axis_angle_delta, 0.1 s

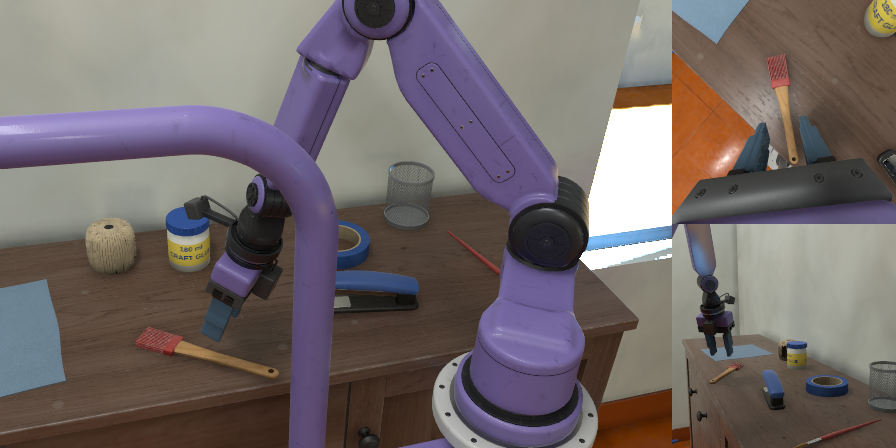R 325 242 82, 19 27 -94, 81 -59 0, 43. Camera -493 379 754, 80 -28 -53, -30 -95 5

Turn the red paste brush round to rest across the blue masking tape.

position: 0.7 0.8 -2.4
